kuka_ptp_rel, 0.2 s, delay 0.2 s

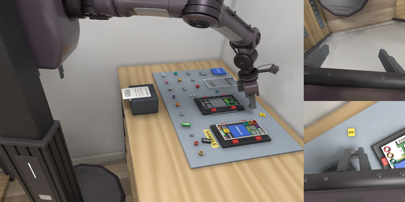R joints 75 111 -109 74 -49 -7 -26, 143 -796 62, -5 -38 -92, -99 13 0, 17. L joints -25 10 -22 134 -2 -108 26, 281 122 51, 0 0 -100, 0 100 0, 110. Torso joints 787. Base. Camera -589 -437 588, 80 6 -60, 9 -100 2

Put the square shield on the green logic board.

R: PTP_REL {A1 0.98, A2 0.75, A3 -0.70, A4 4.39, A5 1.68, A6 -1.42, A7 -4.95}
R: GRIP(15.3)
L: PTP_REL {A1 -0.09, A2 0.06, A3 0.00, A4 -0.18, A5 -0.01, A6 0.29, A7 0.03}
SET_torso({t1 1.6})
